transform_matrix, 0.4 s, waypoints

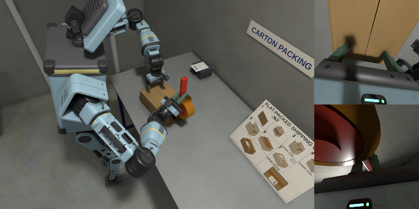R 486 -193 268, 82 35 46, -33 94 -12, 22. L 396 31 117, 0 0 -100, -94 -35 0, 95. Base. Camera 123 -887 1066, 20 62 -76, 96 -27 2
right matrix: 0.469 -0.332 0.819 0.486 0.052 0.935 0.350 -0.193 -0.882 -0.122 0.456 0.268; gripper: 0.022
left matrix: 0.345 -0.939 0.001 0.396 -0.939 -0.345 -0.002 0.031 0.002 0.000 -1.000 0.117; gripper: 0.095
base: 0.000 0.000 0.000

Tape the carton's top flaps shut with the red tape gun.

right matrix: 0.491 -0.327 0.808 0.482 0.001 0.927 0.374 -0.177 -0.871 -0.183 0.455 0.304; gripper: 0.000
left matrix: 0.345 -0.939 -0.004 0.395 -0.939 -0.345 0.000 0.032 -0.001 0.004 -1.000 0.109; gripper: 0.096
